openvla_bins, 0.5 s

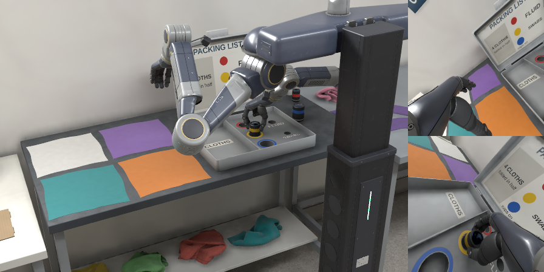R 190 -36 1967, 3 89 45, -82 -23 52, 33, tips 15 23 124, 24 72 125, 6 71 125, -10 43 56, -22 42 51. L -103 -147 1702, 3 89 45, 43 39 -81, 96, tips 15 12 123, 21 -106 124, 4 -106 125, -13 -107 122, -28 -104 102. Base. Camera 924, -3 -89 -45

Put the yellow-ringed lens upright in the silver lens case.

129 136 132 128 128 128 49 128 128 128 128 128 128 128 128 128 128 128 128 128 128 128 128 128 128 128 128 128 255 128 128 128 128 128 128 128 128 128 128 128 128 128 128 128 128 128 128
